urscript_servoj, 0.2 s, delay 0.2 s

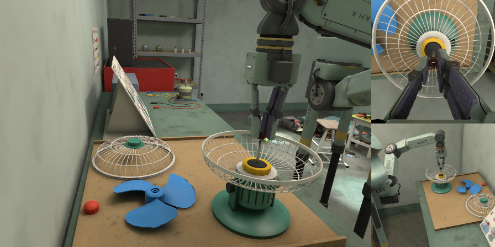R joints -72 109 71 99 67 105 77, 668 145 208, 0 0 -100, -94 34 0, 14. Torso joints 618. Base. Camera 1044 502 380, -46 -82 -33, -88 48 5
servoj([-1.2486, 1.9071, 1.2315, 1.7216, 1.1707, 1.8372, 1.3361])
rq_move(226)
set_torso([0.618])
set_base([0.000, 0.000, 0.0000])

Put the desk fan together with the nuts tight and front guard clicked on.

servoj([-1.2533, 1.8973, 1.2381, 1.7355, 1.1784, 1.8280, 1.3316])
rq_move(255)
set_base([0.000, 0.000, 0.0001])
